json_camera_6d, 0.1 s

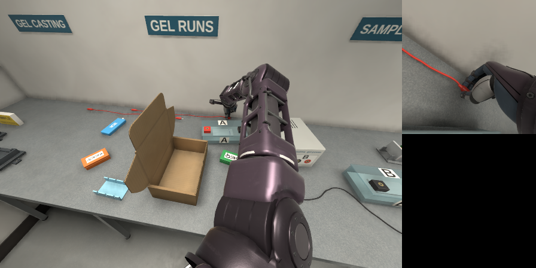R 147 -98 806, 4 75 66, 32 -63 70, 8, tips 12 26 104, 19 47 106, 5 47 105, -8 35 48, -18 35 43. Base. Head -55 42. Camera 501, 0 -75 -67
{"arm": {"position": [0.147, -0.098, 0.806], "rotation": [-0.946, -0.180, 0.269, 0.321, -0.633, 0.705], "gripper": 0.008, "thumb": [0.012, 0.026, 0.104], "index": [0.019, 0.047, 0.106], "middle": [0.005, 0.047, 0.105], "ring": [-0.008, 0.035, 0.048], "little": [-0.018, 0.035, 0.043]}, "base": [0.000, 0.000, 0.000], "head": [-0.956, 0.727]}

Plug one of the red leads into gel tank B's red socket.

{"arm": {"position": [0.147, -0.113, 0.792], "rotation": [-0.946, -0.179, 0.270, 0.320, -0.633, 0.705], "gripper": 0.000, "thumb": [0.014, 0.038, 0.101], "index": [0.018, 0.041, 0.103], "middle": [0.005, 0.042, 0.103], "ring": [-0.008, 0.035, 0.048], "little": [-0.018, 0.035, 0.043]}, "base": [0.000, 0.000, 0.000], "head": [-0.956, 0.727]}
